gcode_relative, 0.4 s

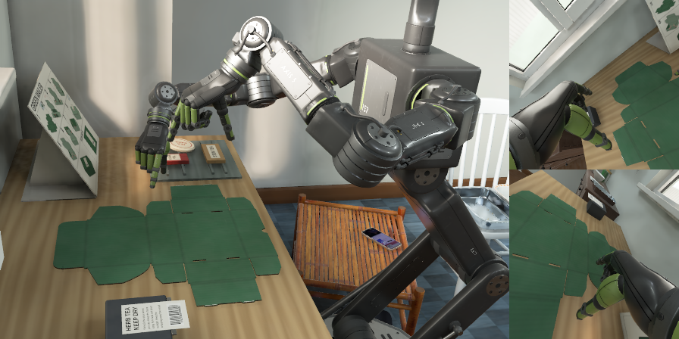R 600 -171 83, 2 12 -99, 32 94 12, 72, tips 15 -12 123, 16 106 124, 6 44 75, -10 40 67, -21 38 60. L 543 157 331, 0 0 -100, -100 0 0, 72, tips 15 12 123, 15 -105 124, 6 -44 74, -10 -40 66, -21 -39 60. Base. Camera 699 1161 739, -24 -87 -42, -97 23 7

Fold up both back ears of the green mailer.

T1 G91 G1 X1.5 Y4.1 Z0.3 A-0.5 B-0.2 C0.8 S71.4
T2 G91 G1 X-0.1 Y0.3 Z0.0 A0.0 B0.0 C0.0 S71.5
